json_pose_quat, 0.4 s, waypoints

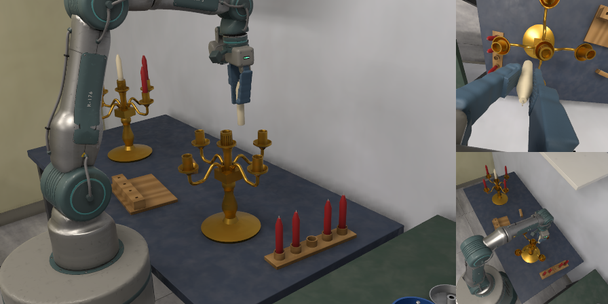R 518 -3 406, 1 -1 -100, 25 97 0, 19. Base. Camera -385 -1073 841, 58 72 -39, 77 -64 -5
{"arm": {"position": [0.518, -0.003, 0.406], "rotation": [0.005, 0.128, 0.992, -0.003], "gripper": 0.019}, "base": [0.000, 0.000, 0.000]}

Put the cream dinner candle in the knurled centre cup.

{"arm": {"position": [0.512, 0.019, 0.394], "rotation": [0.004, 0.128, 0.992, 0.002], "gripper": 0.000}}
